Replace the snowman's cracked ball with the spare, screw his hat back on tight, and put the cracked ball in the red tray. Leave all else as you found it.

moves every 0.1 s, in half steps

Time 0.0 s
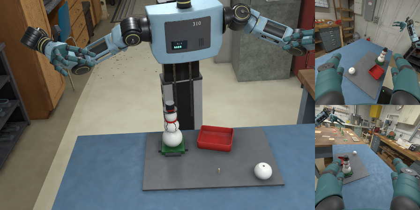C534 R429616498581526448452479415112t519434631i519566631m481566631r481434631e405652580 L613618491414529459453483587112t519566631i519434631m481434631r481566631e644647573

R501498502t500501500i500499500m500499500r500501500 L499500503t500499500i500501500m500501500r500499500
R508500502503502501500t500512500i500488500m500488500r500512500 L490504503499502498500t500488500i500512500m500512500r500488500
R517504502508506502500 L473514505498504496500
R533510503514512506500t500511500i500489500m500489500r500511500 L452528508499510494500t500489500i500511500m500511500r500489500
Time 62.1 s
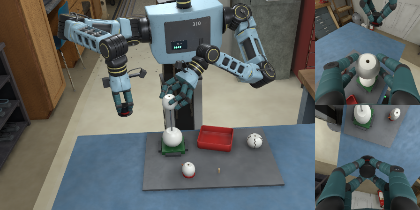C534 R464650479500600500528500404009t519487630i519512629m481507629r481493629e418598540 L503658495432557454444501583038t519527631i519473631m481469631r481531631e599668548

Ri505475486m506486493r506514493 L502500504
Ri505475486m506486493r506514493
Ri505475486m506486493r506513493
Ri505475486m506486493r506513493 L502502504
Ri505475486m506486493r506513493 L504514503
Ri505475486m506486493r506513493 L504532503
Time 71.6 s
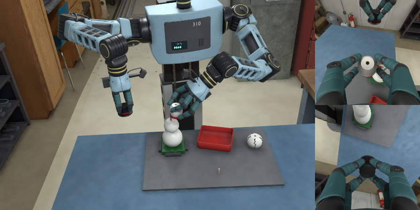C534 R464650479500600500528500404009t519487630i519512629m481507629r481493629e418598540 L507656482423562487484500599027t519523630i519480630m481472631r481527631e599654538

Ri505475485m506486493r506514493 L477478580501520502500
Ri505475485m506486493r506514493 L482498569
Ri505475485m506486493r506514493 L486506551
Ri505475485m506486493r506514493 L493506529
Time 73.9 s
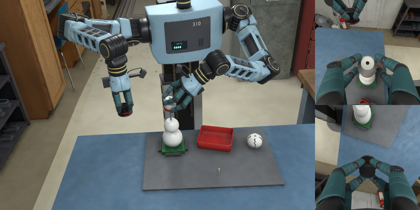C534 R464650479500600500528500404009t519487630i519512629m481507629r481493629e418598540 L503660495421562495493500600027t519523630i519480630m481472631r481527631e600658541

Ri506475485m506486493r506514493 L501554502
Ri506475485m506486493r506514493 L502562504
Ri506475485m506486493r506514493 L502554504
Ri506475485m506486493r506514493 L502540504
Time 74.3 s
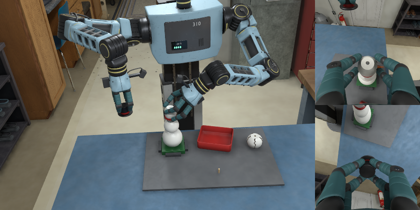C534 R464650479500600500528500404009t519487630i519512629m481507629r481493629e418598540 L503670495421562495493500600027t519523630i519480630m481472631r481527631e601662544

Ri506475485m506486493r506514493
Ri506475485m506486493r506514493 L503508501
Ri506475485m506486493r506514493
Ri506475485m506486493r506514493
Ri506475485m506486493r506514493 L502498504
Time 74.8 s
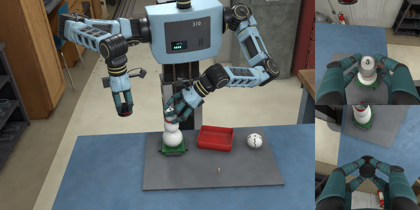C534 R464650479500600500528500404009t519487630i519512629m481507629r481493629e418598540 L503672495421562495493500600027t519523630i519480630m481472631r481527631e601663545

Ri506475485m506486493r506514493
Ri506475485m506486493r506514493 Lt500503500i500497500m500504499r500496499
Ri506475485m506486493r506514493 Lt500509501i500490501m500497500r500503500
Ri506475485m506486493r506514493 Lt500512501i500485501m500492500r500508500
Ri506475485m506486493r506514493 Lt500510501i500487501m500492500r500509500
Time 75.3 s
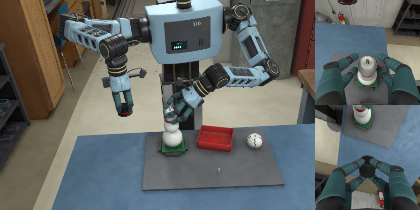C534 R464650479500600500528500404009t519487630i519512629m481507629r481493629e418598540 L503672495421562495493500600046t519532631i519470631m481468631r481531631e601663545

Ri506475485m506486493r506514493
Ri506475485m506487493r506514493 Li500496500r500503500
Ri506475485m506487493r506514493 Lm500499500
R505498504i506475485m506486493r506514493
R516498509500494500500i506475485m506486493r506514493
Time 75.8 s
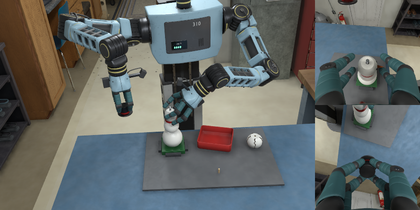C534 R464650479500600500527500404009t519487630i519512629m481507629r481493629e418598540 L503672495421562495493500600055t519536631i519465631m481464631r481536631e601663545

R535500515500486500500i506475485m506486493r506514493 L505496502
R559500525500476500500i506475485m506486493r506514493 L515488503e503500501
R580500534500468500500i506475485m506486493r506514493 L531476504e513498502
R597500541500462500500i506475485m506486493r506514493 L551464506
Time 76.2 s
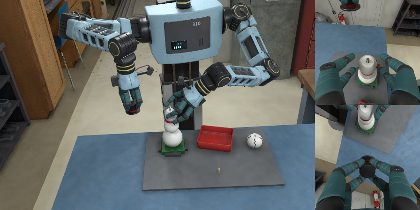C534 R472651482500600500539500408009t519487630i519512629m481507629r481493629e420596538 L505670495422562495493500600055t519536631i519464631m481464631r481536631e603663545

R603502544500458500500i506475485m506486493r506514493 L567456507
R606502545502456499500i506475485m506486493r506514493e545486465 L585460511501500502500
R606504545502456499500i506475485m506487493r506514493 L600470512499498503500
R600508542501458497500i506475485m506487493r506514493 L611482515500496504500
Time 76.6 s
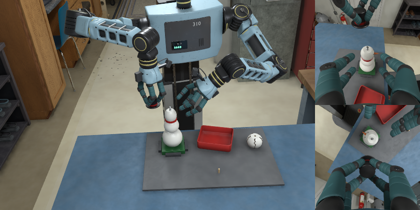C534 R490651489499600500561500421009t519487630i519512629m481507629r481493629e427593533 L518664496421561494492500600055t519536631i519464631m481464631r481536631e612662548

R589512538501464497500i506475485m506486493r506514493 L613490516498496505500
R564518529501474497500i506475485m506486493r506514493 L604494516501496506500
R539522518500484500500i506475485m506486493r506514493 L592496514500498504500
R516518509i506475485m506486493r506514493 L567498511500498504500
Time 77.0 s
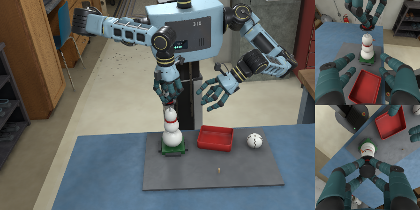C534 R503654495499600500574500433009t519487630i519512629m481507629r481493629e434591529 L537662499419558491489500599055t519536631i519464631m481464631r481536631e625662558

Ri506475485m506486493r506514493 L548498508
Ri506475485m506486493r506514493
R499500503501500497500i506475485m506486493r506514493 L511498503
Ri506475485m506487493r506514493
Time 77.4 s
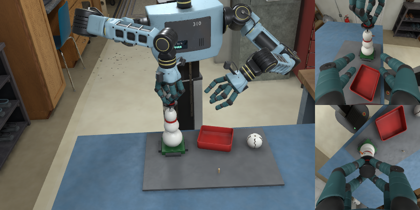C534 R503655495500600500575500434009t519487630i519512629m481507629r481493629e435591528 L543662500419557490488500599055t519536631i519464631m481464631r481536631e628662562

Ri506475485m506487493r506514493
Ri506475485m506486493r506514493
Ri506475485m506486493r506514493
Ri506475485m506486493r506514493
R496498502i506475485m506486493r506514493
R496500502i506475485m506486493r506514493 L496500502
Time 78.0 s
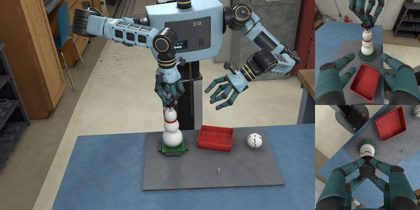C534 R503655495500600500575500434009t519487630i519512629m481507629r481493629e435591528 L543662500419557491489500599055t519536631i519464631m481464631r481536631e628662562

R496500502i506475485m506487493r506514493
Ri506475485m506487493r506514493
Ri506475485m506487493r506514493
Ri506475485m506486493r506514493
Ri506475485m506486493r506514493
R499504503i506475485m506486493r506514493
R499512503i506475485m506486493r506514493
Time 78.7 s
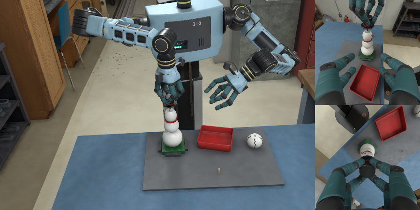C534 R503656495500600500575500434009t519487630i519512629m481507629r481493629e434592529 L543662500419557491489500599055t519536631i519464631m481464631r481536631e628662562

R499520503i506475485m506487493r506514493
R499522503i506475485m506487493r506514493
R501520502i506475485m506487493r506514493
R499520503i506475485m506486493r506514493
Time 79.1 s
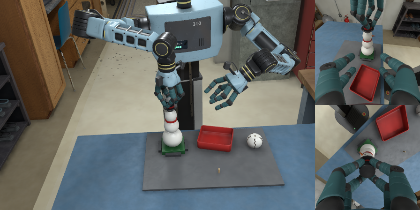C534 R503659495500600500575500434009t519487630i519512629m481507629r481493629e435593528 L543662500419557491489500599055t519536631i519464631m481464631r481536631e628662562

R499516503t498516492i506475485m506486493r506514492
Ri506475485m506486493r506514492
R501502502i506475485m506486493r506514493
Rt499517492i506474485m506485493r506515493
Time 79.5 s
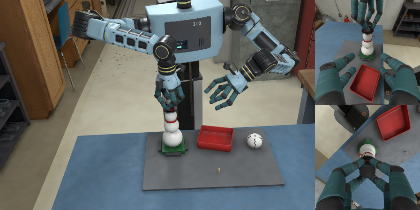C534 R503662495500600500575500434009t518487630i519512629m481507629r481493629e435593528 L543662500419557491489500599055t519536631i519464631m481464631r481536631e628662562

Rt499518491i506473484m506484492r506516492
Ri505473484m506484492r506516492
R499500503500524500500i506473484m506484492r506516492e501504497
R499500503500566500500i506473484m506485492r506515492
R499500503500606500500i506473484m506485492r506515492
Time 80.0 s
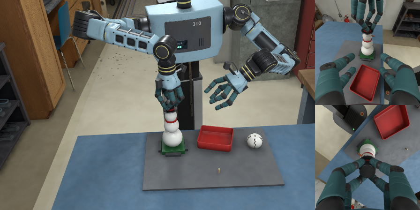C534 R503662495500600500565500424009t518487629i519512629m481507629r481493629e435593528 L543662500419557491489500599055t519536631i519464631m481464631r481536631e628662562

R501500502500626500500i506473484m506485492r506515492e509484504
R501500502499630498500i506473484m506485492r506515492
R501500502499632498500i506473484m506485492r506515492
R501500502499632498500i506473484m506484492r506515492 L501498502
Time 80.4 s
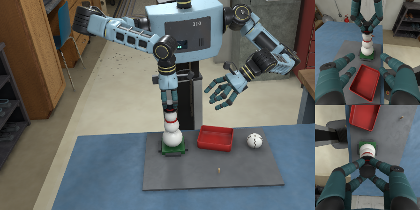C534 R503662495500600500493500400009t518487629i519512629m481507629r481493629e436589529 L543662500419557491489500599055t519536631i519464631m481464631r481536631e628662562

R501500502500632500500i506473484m506484492r506515492e512480505
R501500502500632500500i506473483m506484492r506515492 Le495504498
R500500500500632500500i506473483m506484492r506515492e503496501 L501500502
R500500500499634498500i506473483m506484492r506515492e503496501
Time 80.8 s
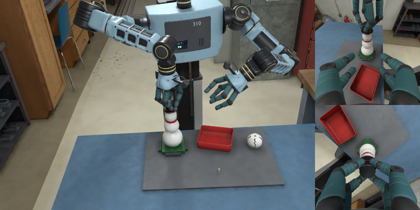C534 R503662495500600501424500436009t518487629i519512629m481507629r481493629e438586530 L543662500419557491489500599055t519536631i519464631m481464631r481536631e628662562

R500500500497632499500i506473483m506484492r506515492e499504498
R501500502498632501500i506473483m506484492r506515492e502500499
R499500503498632501500i506473483m506484492r506515492e502502499
R498500501500634500500i506473483m506484492r506515492e502500499
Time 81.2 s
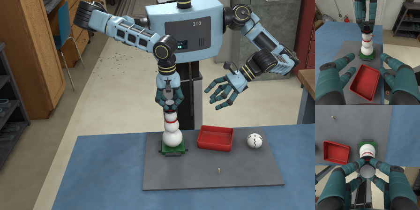C534 R503662495500600500401500510009t518487629i519512629m481507629r481494629e438586530 L543662500419557491489500599055t519536631i519464631m481464631r481536631e628662562

R498500501500632500500i506473483m506484492r506515492e504496500
R498500501500632500500i506473483m506484492r506515492e501502497
R498502501498632501500i506473483m506484492r506515492e504500498
R498502501498632501500i506473483m506484492r506515492e500508496
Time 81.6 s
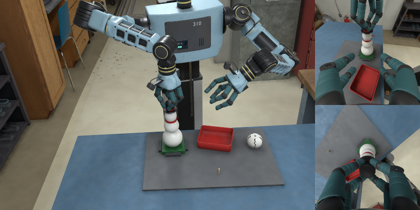C534 R503662495501600500439500579009t518487629i519512629m481507629r481494629e438586530 L543662500419557491489500599055t519536631i519464631m481464631r481536631e628662562

R498502501499632503500i506473483m506484492r506515492e504500498
R496502502501632502500i506473483m506484492r506515492e502504495
R496500502500634500500i506473483m506484492r506515492e504498498
R496500502500634500500i506473483m506484492r506515492e504500498
